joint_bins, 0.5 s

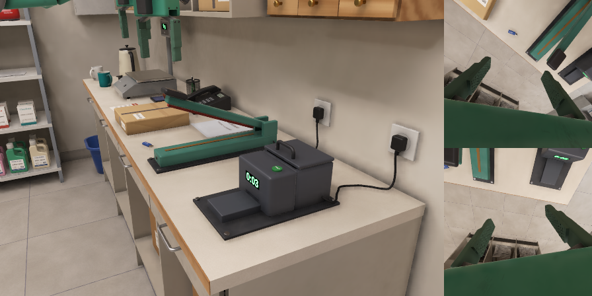R joints 9 -47 87 71 123 145 114, 375 -295 1249, 0 0 -100, 0 -100 0, 104. L joints -22 22 46 43 125 142 147, 549 18 1272, 0 0 -100, 0 -100 0, 104. Torso joints 618. Base. Camera -219 -978 1359, 71 59 -37, 63 -77 -2

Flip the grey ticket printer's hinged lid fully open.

134 145 124 116 123 123 98 157 128 128 132 125 127 129 127 255 125 128 128 128
